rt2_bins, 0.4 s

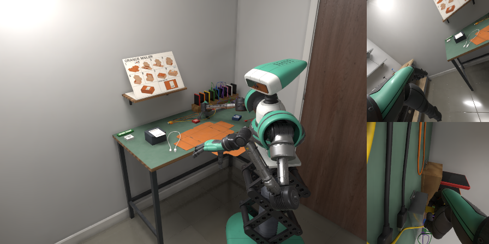R 323 -830 890, -65 -59 -49, 62 -78 10, 1, tips 13 36 104, 18 59 107, 7 45 63, -10 43 56, -22 42 51. L 368 345 1128, 24 -14 -96, -84 46 -27, 96, tips 15 12 123, 21 -106 124, 4 -106 125, -13 -107 122, -28 -104 102. Base. Camera 397 1321 1763, 7 -91 -42, -100 -6 -4

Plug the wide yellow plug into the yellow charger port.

0 128 129 137 128 128 128 211 124 100 142 122 155 141 128 127 135 128 126 134 128 126 134 128 128 128 128 128 128 0 128 128 128 128 128 128 128 128 128 128 128 128 128 128 128 128 128 128
